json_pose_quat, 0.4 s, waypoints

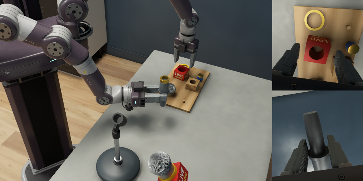R 365 404 135, 46 89 0, -89 46 0, 40. L 183 636 87, 0 -1 -100, 89 45 0, 68. Base. Camera 1093 -115 921, -66 36 -66, 48 88 0
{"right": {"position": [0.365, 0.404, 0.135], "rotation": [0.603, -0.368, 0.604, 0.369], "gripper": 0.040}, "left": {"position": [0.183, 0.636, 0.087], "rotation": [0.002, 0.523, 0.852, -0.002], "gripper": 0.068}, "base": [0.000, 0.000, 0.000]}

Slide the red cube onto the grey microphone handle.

{"right": {"rotation": [0.603, -0.368, 0.604, 0.370], "gripper": 0.030}, "left": {"position": [0.191, 0.623, 0.039], "rotation": [0.001, 0.530, 0.848, -0.001]}}
